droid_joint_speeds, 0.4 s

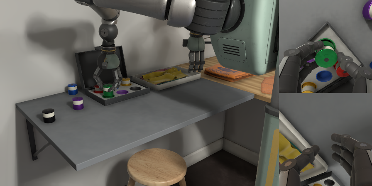R joints 114 25 -112 128 -72 5 42, 416 -106 115, 9 -6 -99, -85 51 -11, 24, tips 0 -21 145, 23 20 147, 0 20 147, -23 19 147. L joints 106 41 -119 98 -71 6 10, 558 265 66, 4 4 -100, 71 70 5, 40, tips 0 30 145, 23 -13 146, 0 -27 146, -23 -18 146. Torso joints 687. Base. Camera -461 869 479, 75 -56 -35, -61 -79 -1

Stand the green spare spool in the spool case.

[0.00, 0.00, 0.00, 0.00, 0.00, 0.00, 0.00, 0.81, 0.000, 0.000, 0.000, 0.000, 0.000, 0.000, 0.000, 0.000, 0.000, 0.000, 0.000, 0.000, -0.05, -0.01, -0.01, -0.02, 0.04, -0.04, -0.01, 0.80, 0.000, 0.000, 0.000, 0.000, 0.000, 0.000, 0.000, 0.000, 0.000, 0.000, 0.000, 0.000, 0.000, 0.000, 0.000, 0.000]
